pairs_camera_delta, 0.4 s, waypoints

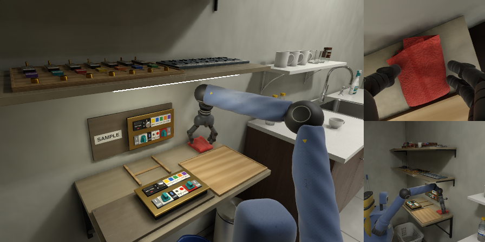R 111 110 1235, -6 85 53, 98 -5 20, 86, tips 0 -55 176, 15 52 178, -15 54 178. Base. Camera 602, 2 -93 -38

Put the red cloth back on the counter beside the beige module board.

position x=+0 y=-17 z=-7 grip=-33 thumb thumb_x=+0 thumb_y=+14 thumb_z=-1 index index_x=+0 index_y=-9 index_z=-1 middle middle_x=+0 middle_y=-11 middle_z=-1 | base forward=+0 left=+1 turn_left=+0.0
